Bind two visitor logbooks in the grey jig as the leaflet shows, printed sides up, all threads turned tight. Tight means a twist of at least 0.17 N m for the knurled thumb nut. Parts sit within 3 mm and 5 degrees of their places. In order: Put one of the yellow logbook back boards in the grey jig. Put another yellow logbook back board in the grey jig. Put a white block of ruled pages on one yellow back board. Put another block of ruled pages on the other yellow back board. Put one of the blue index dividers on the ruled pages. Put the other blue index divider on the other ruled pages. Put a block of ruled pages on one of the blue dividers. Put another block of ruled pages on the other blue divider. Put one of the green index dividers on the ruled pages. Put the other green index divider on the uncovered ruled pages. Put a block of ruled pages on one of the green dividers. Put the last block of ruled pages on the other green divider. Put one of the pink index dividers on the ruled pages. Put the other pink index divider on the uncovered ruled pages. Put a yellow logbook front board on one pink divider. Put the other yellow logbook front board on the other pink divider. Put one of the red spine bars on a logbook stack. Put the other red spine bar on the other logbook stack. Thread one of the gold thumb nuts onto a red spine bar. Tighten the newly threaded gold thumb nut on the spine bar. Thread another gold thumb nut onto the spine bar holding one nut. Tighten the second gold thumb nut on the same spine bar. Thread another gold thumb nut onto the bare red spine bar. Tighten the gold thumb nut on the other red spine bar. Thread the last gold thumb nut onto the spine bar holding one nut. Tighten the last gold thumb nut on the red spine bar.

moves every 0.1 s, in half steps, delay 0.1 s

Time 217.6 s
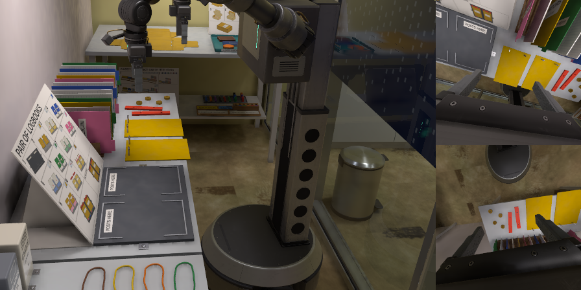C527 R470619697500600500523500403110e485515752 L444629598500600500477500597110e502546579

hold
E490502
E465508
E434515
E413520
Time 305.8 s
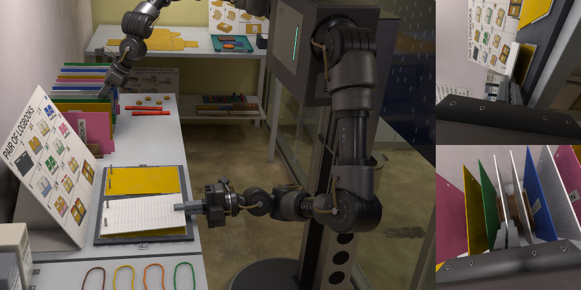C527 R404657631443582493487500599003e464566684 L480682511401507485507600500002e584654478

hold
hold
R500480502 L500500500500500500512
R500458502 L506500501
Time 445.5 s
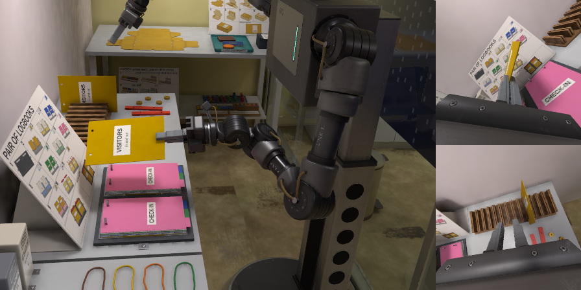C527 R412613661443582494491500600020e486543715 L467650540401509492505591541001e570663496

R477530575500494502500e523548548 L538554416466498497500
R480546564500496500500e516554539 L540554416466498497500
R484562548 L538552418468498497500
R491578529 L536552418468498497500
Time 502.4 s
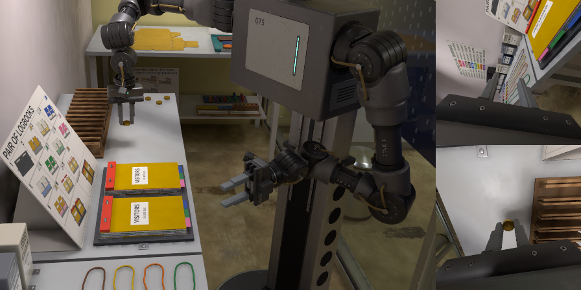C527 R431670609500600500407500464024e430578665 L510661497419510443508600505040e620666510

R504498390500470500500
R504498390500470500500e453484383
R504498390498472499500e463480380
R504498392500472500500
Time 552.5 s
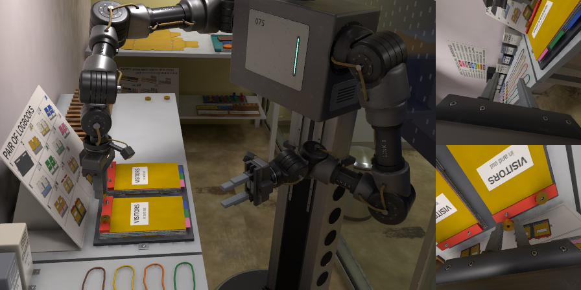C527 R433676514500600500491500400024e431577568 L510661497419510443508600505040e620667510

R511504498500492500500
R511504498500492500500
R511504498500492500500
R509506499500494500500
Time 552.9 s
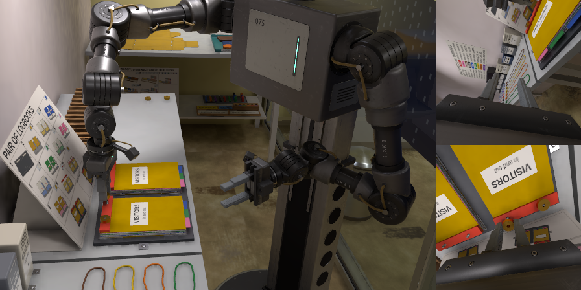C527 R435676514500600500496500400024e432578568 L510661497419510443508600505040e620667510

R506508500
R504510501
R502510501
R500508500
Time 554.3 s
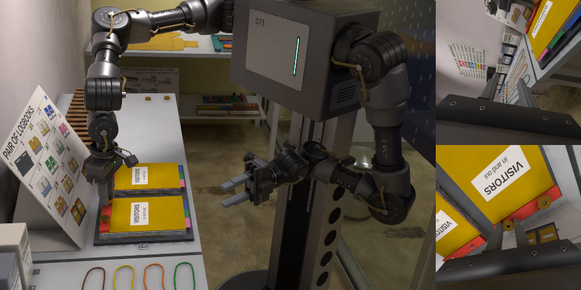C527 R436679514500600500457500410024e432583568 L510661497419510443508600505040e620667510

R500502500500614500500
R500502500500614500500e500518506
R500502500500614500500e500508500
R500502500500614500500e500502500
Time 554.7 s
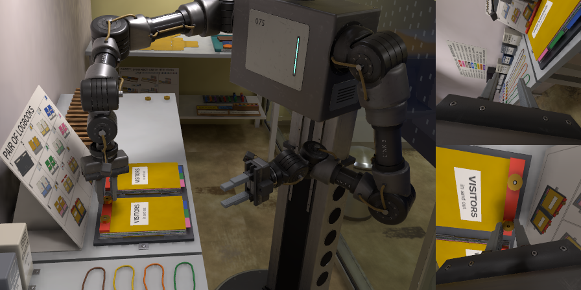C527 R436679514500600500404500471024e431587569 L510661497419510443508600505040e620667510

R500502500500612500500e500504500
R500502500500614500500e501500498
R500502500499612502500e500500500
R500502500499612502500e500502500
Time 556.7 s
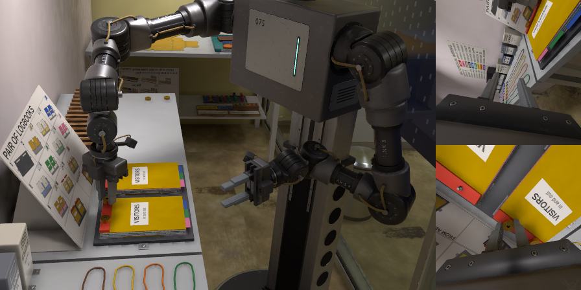C527 R436680514500600500576500434024e432590570 L510661497419510443508600505040e619667510

R500502500499566502500e500510504
hold
R500502500500504500500
hold
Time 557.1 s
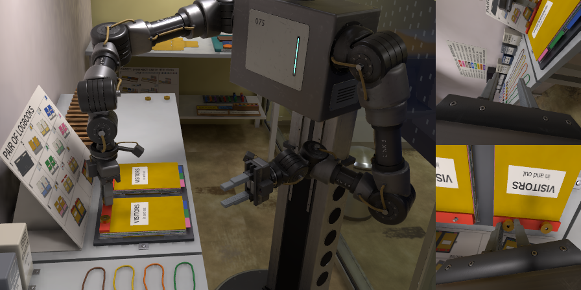C527 R436680514499600500545500410024e432591570 L510661497419510443508600505040e619667510

R500502500500500500510
R500502500500500500509
hold
hold
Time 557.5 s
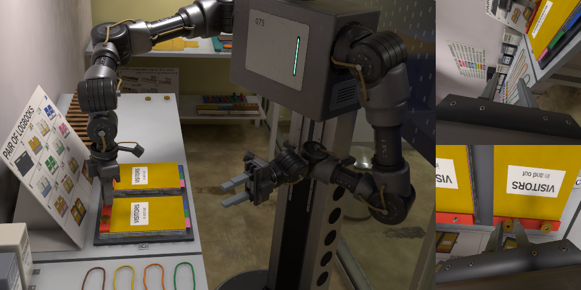C527 R436680514500600500544500410033e432591570 L510661497419510443508600505040e620667510

R500500500500492500500
R502498501500452500500
R502498501500412500500
R501500498500392500500
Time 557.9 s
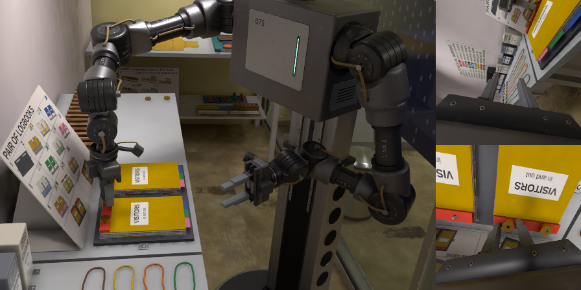C527 R436680514500600500563500423033e431590570 L510661497419510443508600505040e619667510

R501500498501388498500e502472490
R500498500501386498500
R500498500500388500500
R499500502500388500500
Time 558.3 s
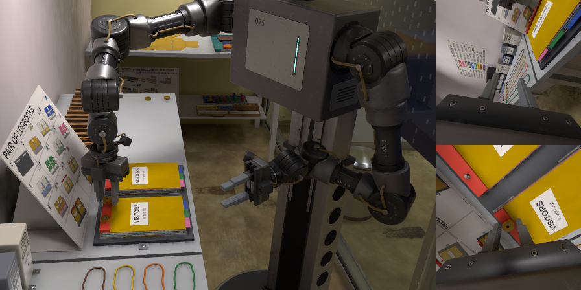C527 R436680514500600500600500494033e432585568 L510661497419510443508600505040e620666510

R499500502500388500500e503472488
R500500500500388500500
R501498498500386500500
R500498500500386500500e505470487
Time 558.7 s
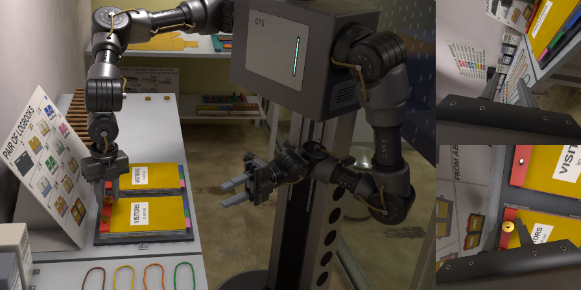C527 R436680514500600500564500577033e433579566 L510661497419510443508600505040e619667510

R499500502500388500500
R500500500500390500500
R500500500500390500500
R498498499500388500500e501494496 Le500498500
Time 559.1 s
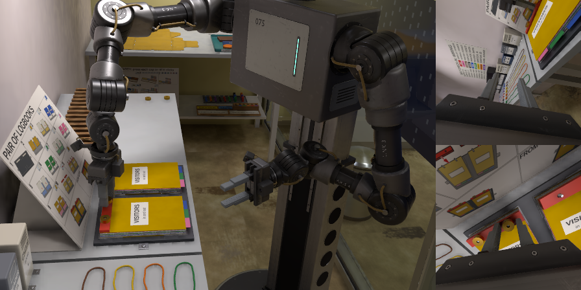C527 R436680514500600500488500599033e434573564 L510661497419510443508600505040e619667510

R500500500500386500500e497504503
R500500500500386500500e497504503
R500500500500390500500e500500500
R500500500501388498500e501498498
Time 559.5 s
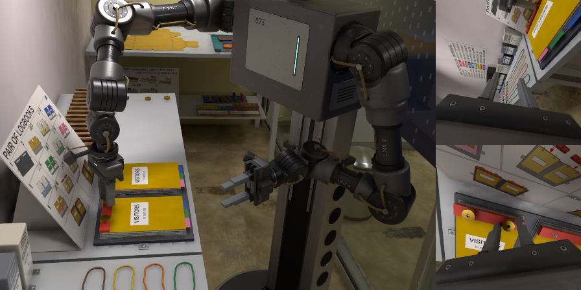C527 R436680514500600500425500566033e434574564 L510661497419510443508600505040e620667510

R500500500500388500500e500498500
R502500501500388500500e499504502
R500498500500388500500e500498500
R500500500500388500500e501496498
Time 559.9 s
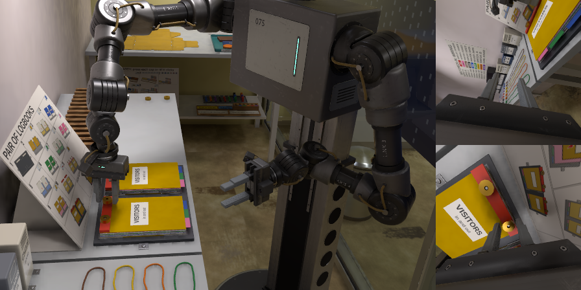C527 R436680514500600500401500489033e434573564 L510661497419510443508600505040e620666510

R500502500500388500500e503502499
R500498500500388500500e502502501
R500500500501388498500e497502501
R500500500500386500500
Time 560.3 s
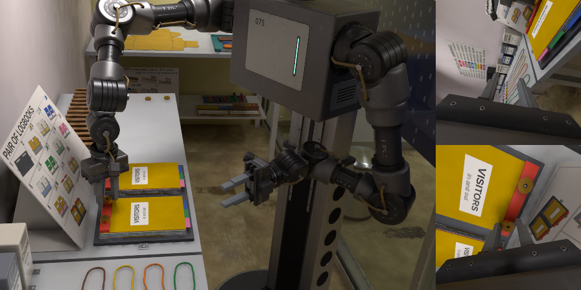C527 R436680514500600500441500420033e434574564 L510661497419510443508600505040e619667510

R500500500500394500500
R500498500502432501500
hold
hold
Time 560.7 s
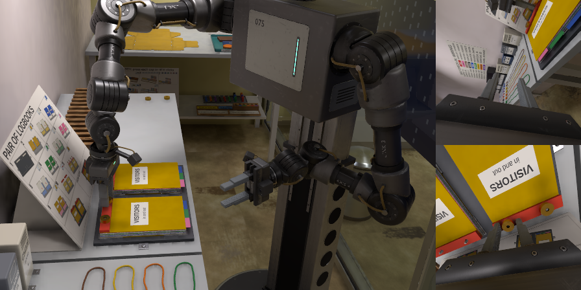C527 R436680514500600501498501400033e436571562 L510661497419510443508600505040e619667510

R499500502500500500479
hold
hold
hold
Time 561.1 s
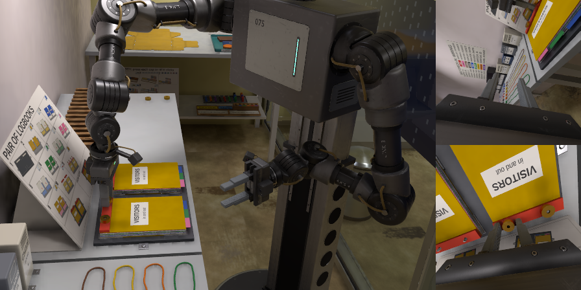C527 R436680514500600500498500400023e436571562 L510661497419510443508600505040e619667510

hold
hold
R500498500500508500500
R501500498500548500500
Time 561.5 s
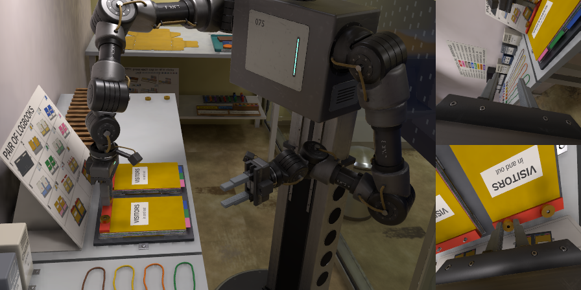C527 R436680514500600501496501400022e436571562 L510661497419510443508600505040e619667510

R501500498500588500500
R502500501500608500500
R502500501500610500500
R500500500499612502500
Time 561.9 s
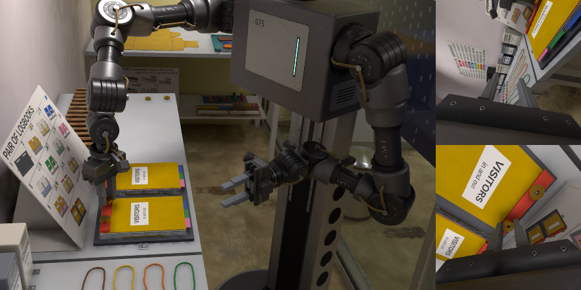C527 R436680514500600501431501428022e434576565 L510661497419510443508600505040e619667510

R500500500499614502500
R500500500499614502500
R500500500499612502500
R500500500499612502500
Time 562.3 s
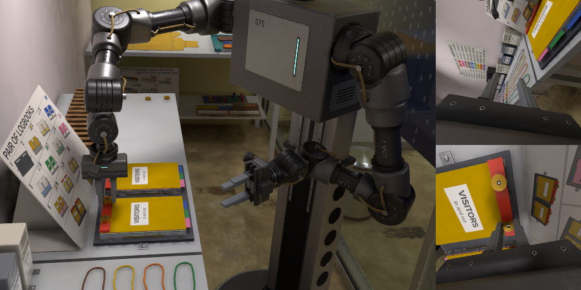C527 R436680514500600501400500502022e432582567 L510661497419510443508600505040e619667510

R500500500499612502500
R500500500499614502500
R500500500499612502500e499516508
R500500500499612502500e500504500
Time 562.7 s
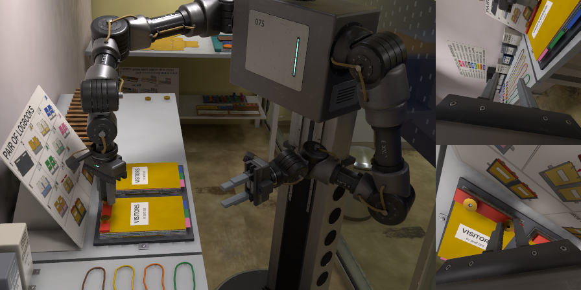C527 R436680514500600500434500575022e432588569 L510661497419510443508600505040e619667510

R500500500499612502500e500496500
R500500500499612502500e500500500
R500500500500612500500e501500498
R500500500500614500500e501502498
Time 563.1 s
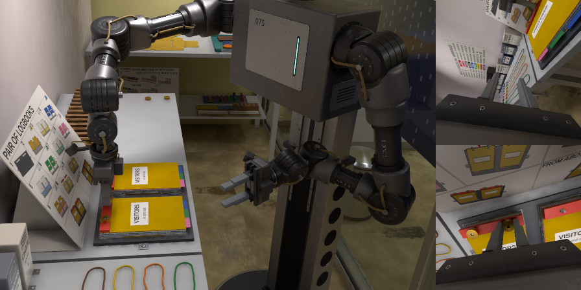C527 R436680514500600500510500599022e432587569 L510661497419510443508600505040e620666510

R500500500500614500500e500498500
R500500500500612500500
R500500500500612500500e500500500
R500500500499614502500e500498500
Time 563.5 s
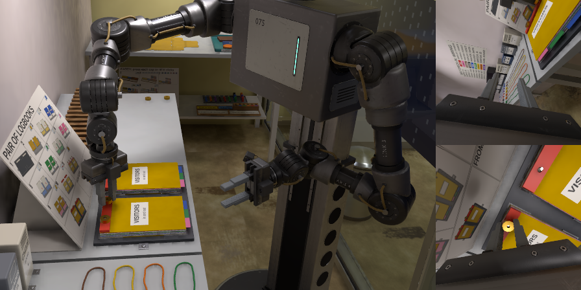C527 R436680514500600500586500550022e432588569 L510661497419510443508600505040e619667510

R502500501499612502500e499496502
R500500500500612500500e500498500
R500500500500612500500e501500498
R500500500500612500500e500502500
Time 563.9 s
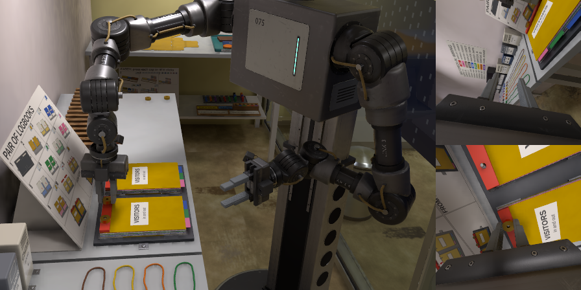C527 R436680514500600500598500481022e432587569 L510661497419510443508600505040e619666510

R500500500500612500500e500504500
R500500500499612502500
R500500500499604502500
R502500501500566500500
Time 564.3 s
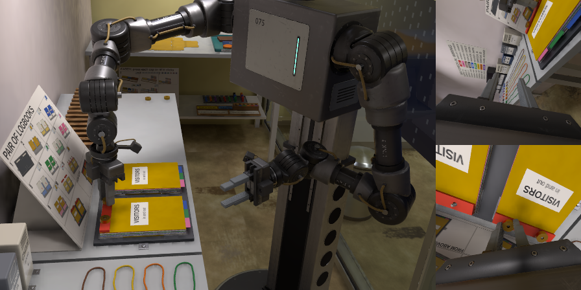C527 R436680514500600500554500416022e432590570 L510661497419510443508600505040e619666510

R502500501500524500500
hold
hold
R500500500500500500511
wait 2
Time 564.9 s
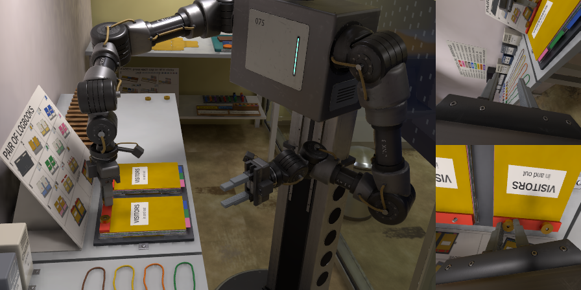C527 R436680514500600500544500410022e432591570 L510661497419510443508600505040e619666510

hold
R500500500500492500500
R500498500500454500500e499484497
R500498500500412500500
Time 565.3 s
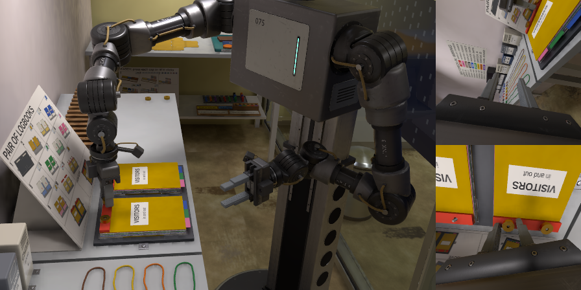C527 R436680514500600500550500413033e432590570 L510661497419510443508600505040e619667510

R502498501500392500500
R503500499500388500500e501474492
R500500500500388500500
R500500500501390498500
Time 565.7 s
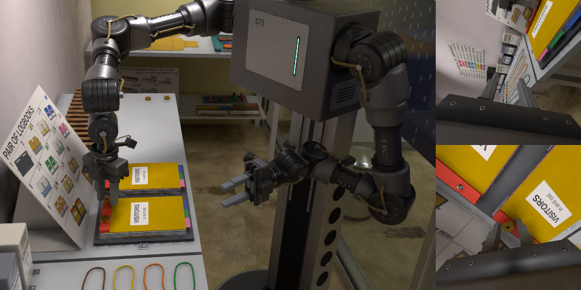C527 R436680514500600500599500484033e432585568 L510661497419510443508600505040e619667510

R500498500500388500500e503472488
R500500500500388500500
R500498500500386500500
R500500500500388500500e508468486
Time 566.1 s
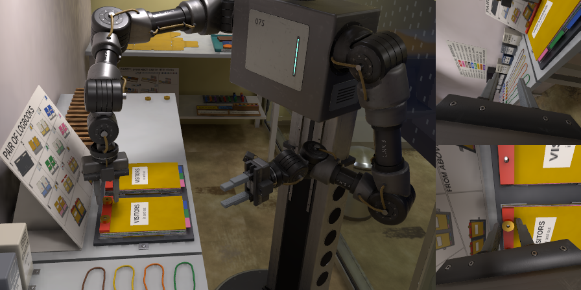C527 R436680514500600500585500553033e432579566 L510661497419510443508600505040e619667510

R497498501500388500500
R500498500500388500500
R502500501500388500500e506488491 Le500502500
R500500500500390500500e501498498
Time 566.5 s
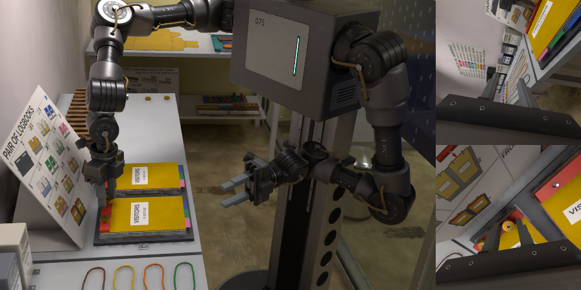C527 R436680514500600500508500600033e434574564 L510661497419510443508600505040e619667510

R500500500500388500500e499504502
R499500502500388500500e499502502
R499500502500388500500e500500500 Le500502500
R500498500500388500500e503498499
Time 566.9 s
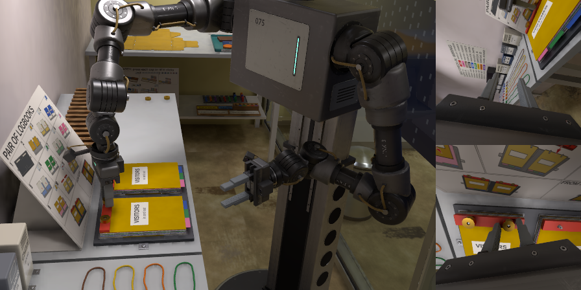C527 R436680514500600500440500580033e434574564 L510661497419510443508600505040e619666510

R500500500500388500500e503500499
R500500500500388500500e497500501
R500500500500388500500e497500501
R500500500500388500500e500500500
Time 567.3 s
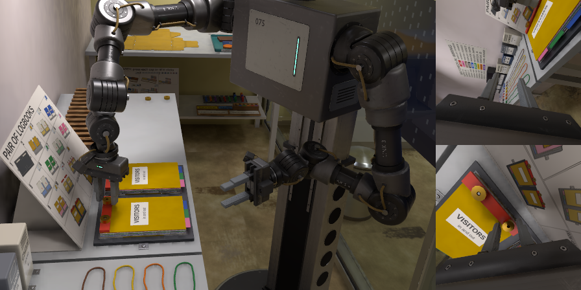C527 R436680514500600500400500510033e434574564 L510661497419510443508600505040e619667510

R500500500500388500500e503500499
R500500500500388500500e500498500
R500500500501388498500e501498498
R500500500503386499500e500504500 Le500498500
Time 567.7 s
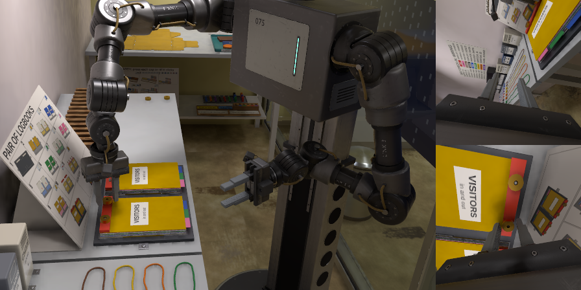C527 R436680514500600500433500426033e434573564 L510661497419510443508600505040e619667510

R500500500500386500500
R502502501500396500500
R500498500500434500500
R500498500500474500500
